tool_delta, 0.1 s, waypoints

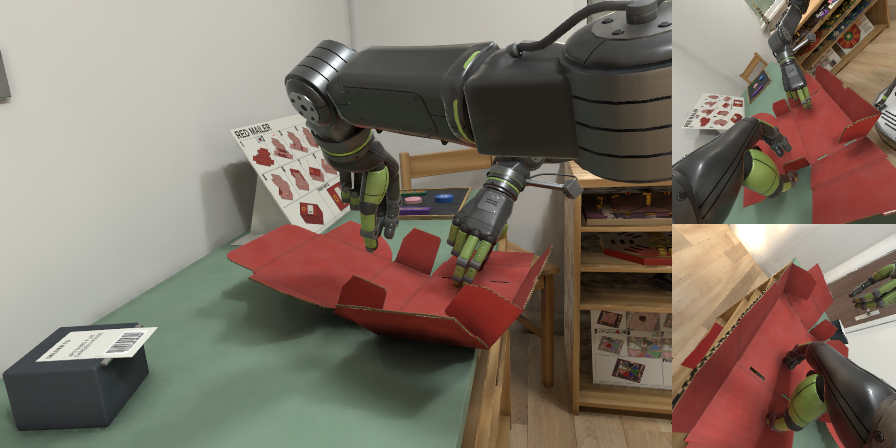R 197 335 891, -31 94 16, -52 -2 -85, 75, tips 13 4 124, 21 95 124, 6 92 125, -10 40 65, -22 39 59. L 33 192 679, -6 99 10, -38 7 -92, 28, tips 15 -25 124, 24 -68 125, 6 -69 125, -10 -40 66, -21 -39 59. Base. Camera 1132, -2 25 97, 100 10 0

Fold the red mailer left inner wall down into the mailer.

R505494514503501499499t502499500i502497502m500500500r500501499l500500500 L471471528495498500501t500500500m500500500r500500500l500501500 B500500500
